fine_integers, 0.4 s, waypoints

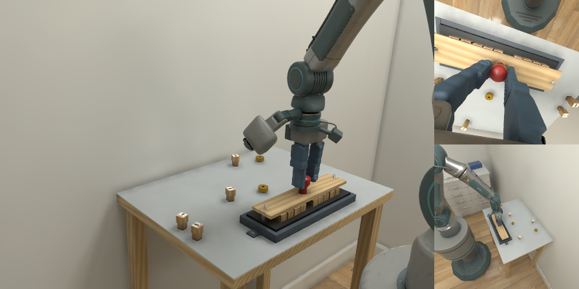R 410 -156 85, 0 0 -100, 12 99 0, 30. Camera -35 643 494, 63 -70 -34, -74 -67 2
41016,-15646,8458,-1865,-31357,-18,2981

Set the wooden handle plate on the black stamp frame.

41015,-15646,8258,-1871,-31349,-5,3995
